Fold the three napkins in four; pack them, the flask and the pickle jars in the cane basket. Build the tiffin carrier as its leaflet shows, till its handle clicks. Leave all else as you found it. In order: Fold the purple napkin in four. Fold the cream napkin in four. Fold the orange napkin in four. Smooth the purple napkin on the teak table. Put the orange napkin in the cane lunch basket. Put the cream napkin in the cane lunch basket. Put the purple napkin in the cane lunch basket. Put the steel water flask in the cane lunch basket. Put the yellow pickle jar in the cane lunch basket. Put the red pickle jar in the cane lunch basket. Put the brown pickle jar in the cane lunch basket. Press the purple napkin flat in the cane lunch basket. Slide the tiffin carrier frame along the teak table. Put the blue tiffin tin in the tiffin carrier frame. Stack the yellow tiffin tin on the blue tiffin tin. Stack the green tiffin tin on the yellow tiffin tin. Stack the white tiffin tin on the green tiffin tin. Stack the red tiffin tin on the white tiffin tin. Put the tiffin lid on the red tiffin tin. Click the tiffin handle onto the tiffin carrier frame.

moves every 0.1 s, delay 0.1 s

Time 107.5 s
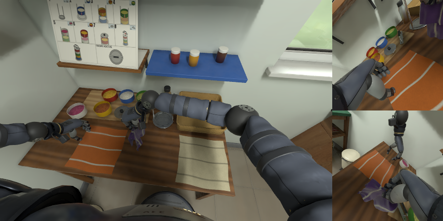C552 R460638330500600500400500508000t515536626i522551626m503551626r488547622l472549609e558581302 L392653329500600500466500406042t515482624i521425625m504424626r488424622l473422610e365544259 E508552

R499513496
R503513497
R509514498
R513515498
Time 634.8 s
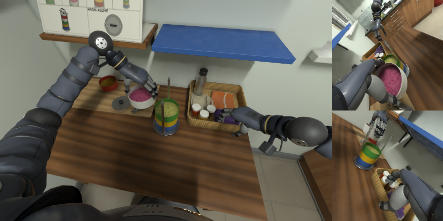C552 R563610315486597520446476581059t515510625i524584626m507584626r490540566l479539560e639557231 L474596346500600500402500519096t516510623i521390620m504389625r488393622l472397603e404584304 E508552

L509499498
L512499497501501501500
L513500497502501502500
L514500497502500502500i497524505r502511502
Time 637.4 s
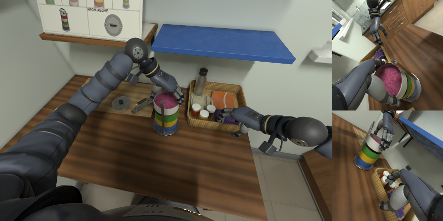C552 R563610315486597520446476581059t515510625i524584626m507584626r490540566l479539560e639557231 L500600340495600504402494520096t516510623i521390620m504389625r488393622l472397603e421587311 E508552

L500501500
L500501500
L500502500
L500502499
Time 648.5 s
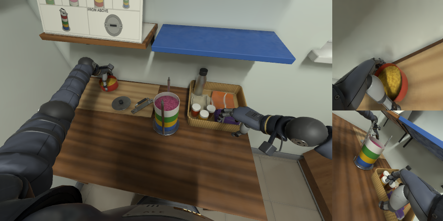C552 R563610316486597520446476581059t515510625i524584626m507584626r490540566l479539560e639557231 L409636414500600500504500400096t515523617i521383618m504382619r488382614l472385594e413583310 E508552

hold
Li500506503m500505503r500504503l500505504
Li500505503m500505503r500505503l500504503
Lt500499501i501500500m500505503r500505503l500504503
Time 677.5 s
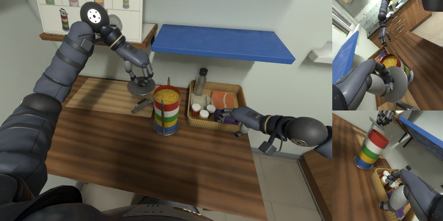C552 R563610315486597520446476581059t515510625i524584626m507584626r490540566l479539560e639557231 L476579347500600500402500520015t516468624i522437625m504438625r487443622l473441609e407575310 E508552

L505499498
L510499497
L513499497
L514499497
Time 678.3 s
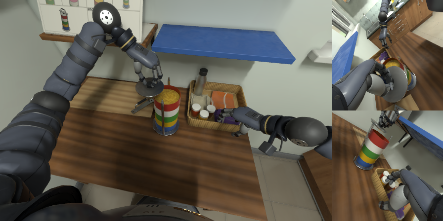C552 R563610315486597520446476581059t515510625i524584626m507584626r490540566l479539560e639557231 L487579344499600499402499520015t516468624i522437625m504438625r487443622l473441609e413575313 E508552

L517500496
L517500496
L517500496
L517500496
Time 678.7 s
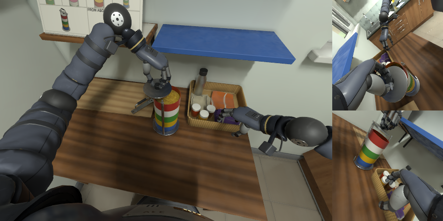C552 R563610315486597520446476581059t515510625i524584626m507584626r490540566l479539560e639557231 L494579343499600499402499520015t516468624i522437625m504438625r487443622l473441609e418575315 E508552

L515500497
L514501497
L511503498
L508504498
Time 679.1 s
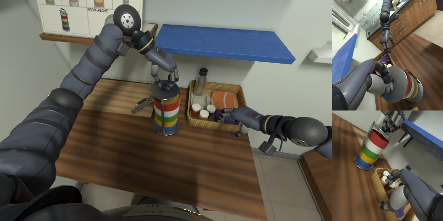C552 R563610315486597520446476581059t515510625i524584626m507584626r490540566l479539560e639557231 L500580341499600500402499520015t516468624i522437625m504438625r487443622l473441609e422575317 E508552

hold
hold
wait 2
L500500500t501483494m500507497
L501501500
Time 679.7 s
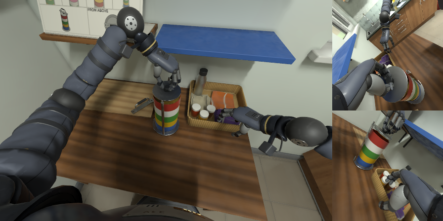C552 R563610315486597520446476581059t515510625i524584626m507584626r490540566l479539560e639557231 L501580341499600500402499520015t516468624i522437625m504438625r487443622l473441609e423576317 E508552

L501503500
L501503500
L500503500
L500503500
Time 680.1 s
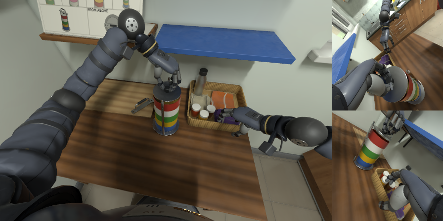C552 R563610315486597520446476581059t515510625i524584626m507584626r490540566l479539560e639557231 L502581341499600500402499520015t516468624i522437625m504438625r487443622l473441609e423577316 E508552

L500503500
L500503500
L500503500
L500503500
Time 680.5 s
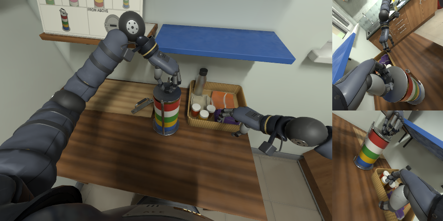C552 R563610315486597520446476581059t515510625i524584626m507584626r490540566l479539560e639557231 L502583341499600500402499520015t516468624i522437625m504438625r487443622l473441609e422577316 E508552

L499503499
L499503499
L500503500
L500503500
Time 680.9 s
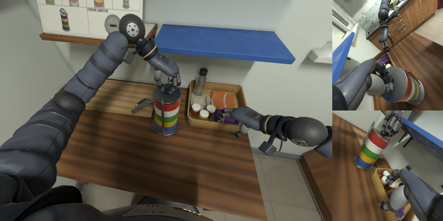C552 R563610315486597520446476581059t515510625i524584626m507584626r490540566l479539560e639557231 L502584341499600500402499520015t516468624i522437625m504438625r487443622l473441609e422578316 E508552

L500503500
L500503500
L500504500
L500500500
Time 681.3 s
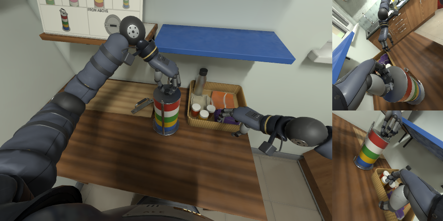C552 R563610316486597520446476580059t515510625i524584626m507584626r490540566l479539560e639557231 L502585341500600500402500520015t516468624i522438625m504438625r487443622l473441609e422579316 E508552

hold
hold
hold
hold
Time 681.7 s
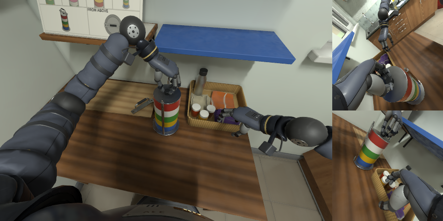C552 R563610316486597520446476581059t515510625i524584626m507584626r490540566l479539560e639557231 L502585341499600500402499520015t516468624i522438625m504438625r487443622l473441609e422578316 E508552

hold
Lt501483495
Lt501492498i499505499m500503499
Lt500501500i500499500m500499500
Lt500501500i500498500m500498500r500498500l500498500
Lt500503500i500497500m500497500r500496500l500496500
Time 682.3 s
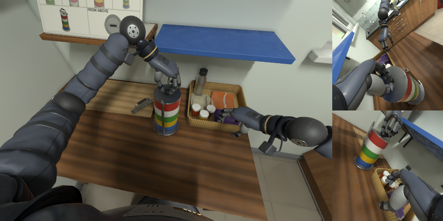C552 R563610316486597520446476580059t515510625i524584626m507584626r490540566l479539560e639557231 L502585341499600500402499520019t515470624i522436625m504437625r487443622l473441609e422578316 E508552

Lt500503500i500496500m500496500r500495500l500495500
Lt500506500i500495500m500495500r500490500l500490500
Lt500504500r500490500l500491500
Lr500493500
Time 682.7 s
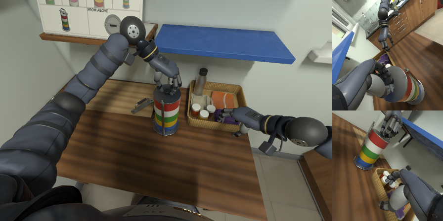C552 R563610315486597520446476581059t515510625i524584626m507584626r490540566l479539560e639557231 L502585341499600500402499520029t515475624i522431625m504432625r487433622l473431609e422578315 E508552

hold
hold
Lt500505500i499495500m500495500r500495500l500494500
hold
Lt500505500
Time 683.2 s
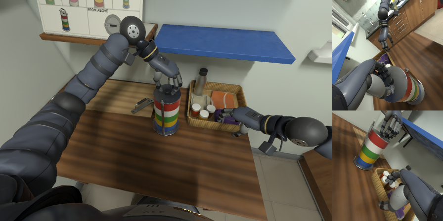C552 R563610316486597520446476581059t515510625i524584626m507584626r490540566l479539560e639557231 L502585341499600500402499520036t515478624i521427626m504427625r487427622l473424609e422578316 E508552

Li500499500l500499500
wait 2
Lt500502500i500498500m500498500r500498500l500498500
L500498500
L500493500r500498500
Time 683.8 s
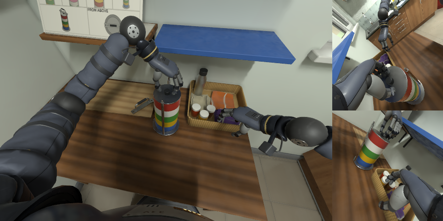C552 R563610315486597520446476581059t515510625i524584626m507584626r490540566l479539560e639557231 L502585341499600500402499520042t515482624i521424626m504425625r487424622l473422609e422578316 E508552

L500487500
L497485500
L493487501
L487490502
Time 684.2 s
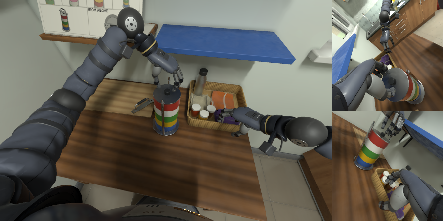C552 R563610316486597520446476581059t515510625i524584626m507584626r490540566l479539560e639557231 L500579342499600500402499520043t515482624i521424626m504424625r487423622l473421609e422575317 E508552

L481494503
L477499504
L475502504
L482502502
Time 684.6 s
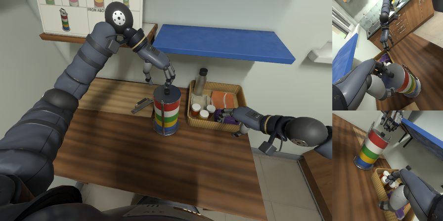C552 R563610315486597520446476580059t515510625i524584626m507584626r490540566l479539560e639557231 L491578343499600500402500520043t515482624i521424626m504424625r487423622l473421609e416575315 E508552

L492501501
hold
hold
L499501500
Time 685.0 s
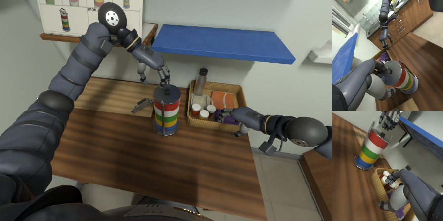C552 R563610316486597520446476581059t515510625i524584626m507584626r490540566l479539560e639557231 L489579343499600500402499520044t515482624i521424626m504424625r487423622l473421609e415575314 E508552

L489503502
L479505503
L474506504500501500500
L472507504
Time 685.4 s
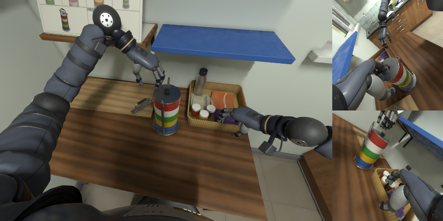C552 R563610316486597520446476580059t515510625i524584626m507584626r490540566l479539560e639557231 L482580345499600500402499520044t515482624i521424626m504424625r487423622l473421609e410576311 E508552

L471507504
L472507504
L474510503
L477515503501501500500
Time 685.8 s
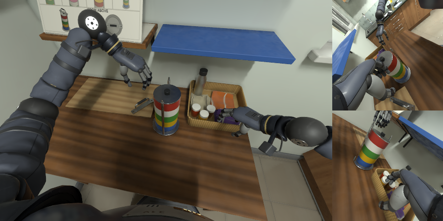C552 R563610316486597520446476580059t515510625i524584626m507584626r490540566l479539560e639557231 L470584346499600500402499521044t515482624i521424626m504424625r487423622l473421609e402577306 E508552

L482522502
L487527501500502500500
L489529500
L489530501500502500500
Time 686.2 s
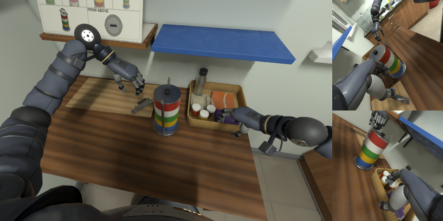C552 R563610315486597520446476581059t515510625i524584626m507584626r490540566l479539560e639557231 L463595347500600500403500523044t515482624i521424626m504424625r487423622l473421609e398581301 E508552

L488530500
L489530500500502500500
L490529501500503500500
L492530502500504500500
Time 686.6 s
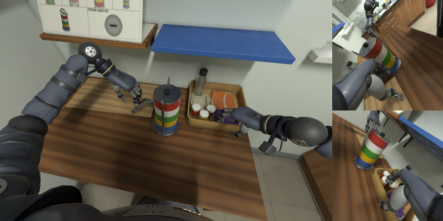C552 R563610316486597520446476581059t515510625i524584626m507584626r490540566l479539560e639557231 L458608347500600500404500526044t515482624i521424626m504424625r487423622l473421609e395586296 E508552

L495530502500505500500
L498530503500507500500
L500527505500508500500
L502522507500509501500
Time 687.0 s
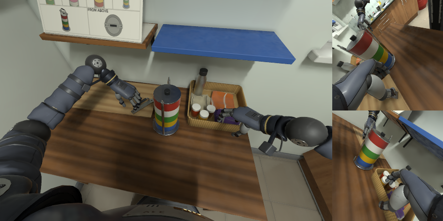C552 R563610316486597520446476581059t515510625i524584626m507584626r490540566l479539560e639557231 L457621349500600500407500536044t515482624i521424626m504424625r487423622l473421609e397589295 E508552

L505513512500510501500
L507504517500511500500
L508501518500512500500
L508500517501512500500
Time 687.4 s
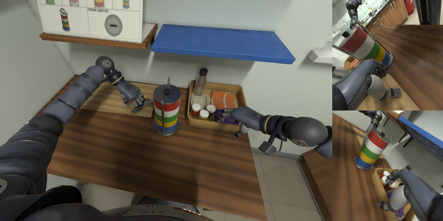C552 R563610315486597520446476581059t515510625i524584626m507584626r490540566l479539560e639557231 L459625355500600500414500551044t515482624i521424626m504424625r487423622l473421609e406589303 E508552

L508500516501511500500
L507500516500510500500
L506501516500510500500
L506501515500510500500
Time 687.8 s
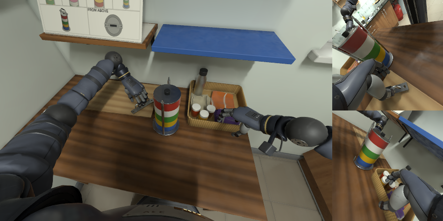C552 R563610316486597520446476581059t515510625i524584626m507584626r490540566l479539560e639557231 L463625362500600500423500564044t515482624i521424626m504424625r487423622l473421609e416585310 E508552

L506501514500509501500
L506501513501508501500
L506501512501508500500
L505500510500507500500
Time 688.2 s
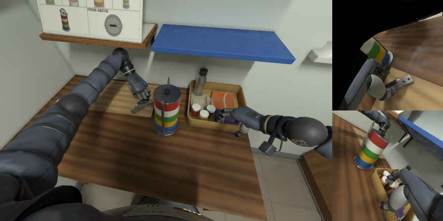C552 R563610316486597520446476581059t515510625i524584626m507584626r490540566l479539560e639557231 L465626368500600500432500573044t515482624i521424626m504424625r487423622l473421609e426580316 E508552

L503500506500504500500
hold
hold
hold
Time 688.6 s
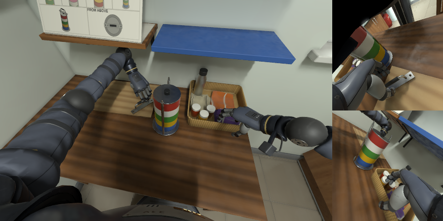C552 R563610315486597520446476581059t515510625i524584626m507584626r490540566l479539560e639557231 L466626370500600500435500576044t515482624i521424626m504424625r487423622l473421609e429578318 E508552

L500502500t500497500i500502500r500501500l500501500
L500504501t500492499i500504499m500502500r500503500l500503500
L500506500t500497500i500502500m501500500
L501506500t500492499i500504500m501503500r500504500l500504500
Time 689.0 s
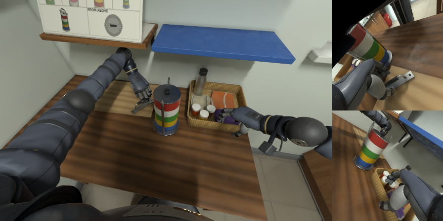C552 R563610315486597520446476581059t515510625i524584626m507584626r490540566l479539560e639557231 L466627370499600500435500576036t515477624i521427625m504425625r487426622l472424609e429578317 E508552

L501507500t500501500i500499500m501500500r500503500l500503500
L500506500t500495500i500503500m500502500r500504500l500504500
L500506500t500501501i500503500m500503500
L500505500t500498500i500502500m499501500
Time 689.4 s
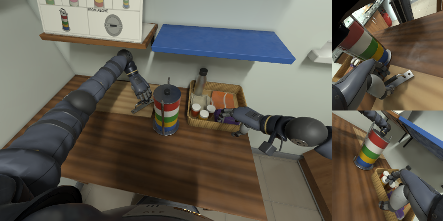C552 R563610315486597520446476581059t515510625i524584626m507584626r490540566l479539560e639557231 L466630370499600500435500576032t515474624i521429625m504427625r487430622l472428609e430579317 E508552

L500503500t501490498i500506499m500503500
Lt500499500i500501500m499500500
Lt500493499i500504500m500502500
Lt499504501i500500501m500503500r500502500l500502500
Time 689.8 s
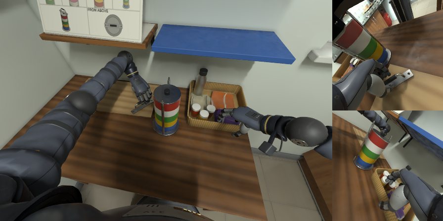C552 R563610315486597520446476581059t515510625i524584626m507584626r490540566l479539560e639557231 L466631370500600500435500576023t515470624i521433625m504430625r487431622l472429609e431579317 E508552

Lt499500500i500501500m500501500
Lt500495499i500503499m500502500r500506500l500506500
Lt500498501i500505500m500504501
Lt500498501m500504500r500505500l500505500
Lt500500501i500503501m500505500r500506500l500506500
Lt500497500i500505500m500506500r500505500
